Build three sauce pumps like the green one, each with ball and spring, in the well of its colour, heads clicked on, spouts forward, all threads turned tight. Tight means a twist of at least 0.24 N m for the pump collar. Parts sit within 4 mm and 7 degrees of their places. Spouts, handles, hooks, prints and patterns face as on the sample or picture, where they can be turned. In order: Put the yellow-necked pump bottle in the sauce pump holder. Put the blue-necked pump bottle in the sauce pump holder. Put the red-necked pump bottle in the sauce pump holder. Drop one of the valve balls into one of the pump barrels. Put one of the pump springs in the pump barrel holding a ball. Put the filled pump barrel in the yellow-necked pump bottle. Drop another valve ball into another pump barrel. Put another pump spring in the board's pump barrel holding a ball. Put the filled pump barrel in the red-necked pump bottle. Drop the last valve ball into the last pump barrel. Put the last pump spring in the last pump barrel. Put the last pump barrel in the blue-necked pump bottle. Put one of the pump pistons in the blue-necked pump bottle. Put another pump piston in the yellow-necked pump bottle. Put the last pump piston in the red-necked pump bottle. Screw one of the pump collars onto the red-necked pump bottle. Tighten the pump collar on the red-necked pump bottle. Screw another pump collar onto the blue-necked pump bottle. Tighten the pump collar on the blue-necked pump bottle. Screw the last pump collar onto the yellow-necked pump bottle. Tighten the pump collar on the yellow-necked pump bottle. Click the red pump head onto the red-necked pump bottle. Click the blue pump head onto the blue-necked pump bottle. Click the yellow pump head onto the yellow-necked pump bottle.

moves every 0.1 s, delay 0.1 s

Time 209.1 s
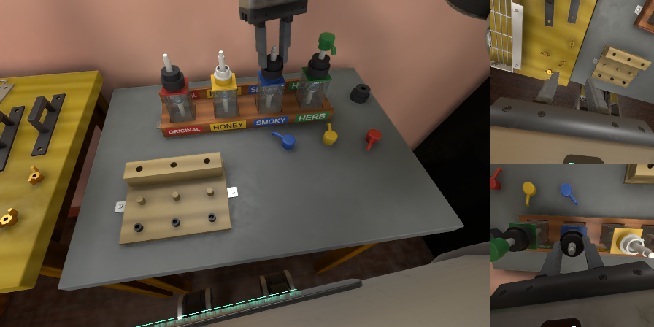C556 R515567357508598481408500460044e564516319 L412538293500600500597500523045e375513239 E489556

hold
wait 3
R500500500501500500500
R500499501507500503500
R499499501513500506500
R500499501514500506500
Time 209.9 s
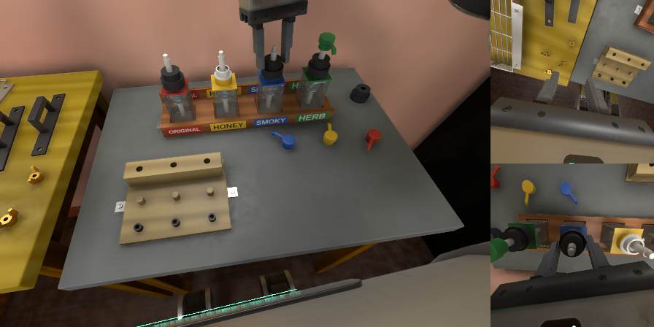C556 R515568357507599485408500460045e566516319 L412538293500600500597500523045e375513239 E489556

R499499500510500504500
R499499500505500502500
hold
hold
R500500500500487500500
